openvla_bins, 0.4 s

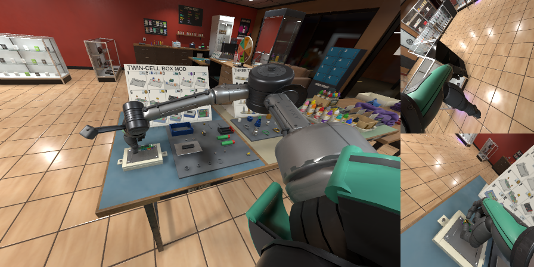R -251 57 505, -12 78 62, -55 -57 61, 5, tips 18 32 106, 19 60 108, 7 44 73, -10 41 65, -22 40 59. L -550 44 27, -9 80 59, 95 25 -20, 96, tips 15 12 123, 21 -106 124, 4 -106 125, -13 -107 122, -28 -104 102. Base. Head -40 30. Camera 398, 9 -81 -59

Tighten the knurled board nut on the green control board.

128 128 128 128 128 128 2 124 132 128 131 123 128 128 128 128 128 128 128 128 128 128 128 128 128 128 128 128 255 128 128 128 128 128 128 128 128 128 128 128 128 128 128 128 128 128 128 128 128
